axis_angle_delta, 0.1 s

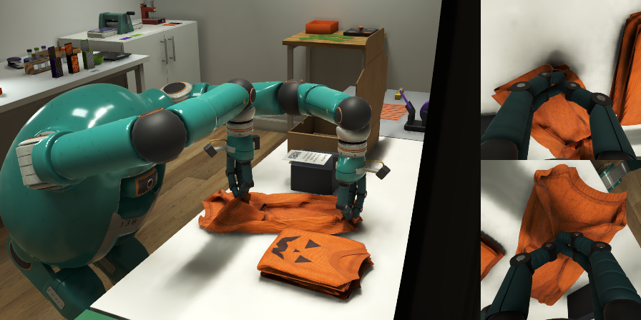R 399 56 851, 0 0 -100, -80 60 0, 0, tips 0 -1 141, 12 2 143, -12 6 145. L 639 117 820, 0 1 -100, -11 -99 -1, 0, tips 0 2 142, 12 -3 144, -12 -6 145. Base. Camera 986 -956 1408, -46 80 -38, 87 49 -3

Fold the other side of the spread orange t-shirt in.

right position: -0.4 1.3 -1.3; rotation: 0.05 -0.01 1.00 5.5; thumb: 0.0 1.9 -1.3; index: 0.0 -1.5 -0.9; middle: 0.0 -1.9 -1.0
left position: -0.1 0.3 -0.5; rotation: 0.00 0.01 -1.00 4.6; thumb: 0.0 -2.0 -1.3; index: 0.0 1.6 -0.9; middle: 0.0 2.0 -1.0
